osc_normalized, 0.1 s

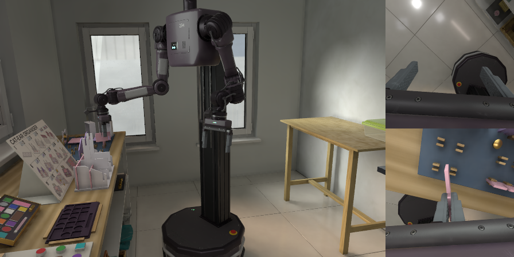R 419 -380 861, 0 0 -100, -18 -98 0, 4. L 245 370 903, 17 3 -99, 17 -99 0, 110. Base. Camera 1057 1187 1251, -63 -75 -22, -76 65 -3

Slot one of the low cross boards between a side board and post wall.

[-0.015, 0.005, 0.020, 0.001, 0.000, -0.186, 1.00, 0.000, 0.000, 0.000, 0.000, 0.000, 0.000, -1.00, 0.000, 0.000, 0.000]
